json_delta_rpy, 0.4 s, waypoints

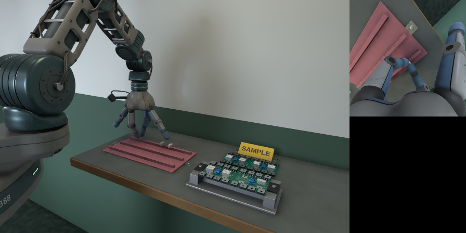R 383 436 39, 0 0 -100, 56 83 0, 0, tips 0 -9 157, 118 0 143, 0 10 157, -118 0 143. Base. Camera 455 -417 341, 6 96 -27, 100 -6 3

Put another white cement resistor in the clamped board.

{"arm": {"position": {"x": 0.0, "y": 0.2, "z": 4.0}, "thumb": {"thumb_x": 0.0, "thumb_y": 2.3, "thumb_z": -1.5}, "index": {"index_x": -1.9, "index_y": 0.0, "index_z": 1.4}, "middle": {"middle_x": 0.0, "middle_y": -3.0, "middle_z": -1.5}, "ring": {"ring_x": 2.9, "ring_y": 0.0, "ring_z": 1.4}}, "base": {"forward": 0.3, "left": 0.0, "turn_left": 0.0}}
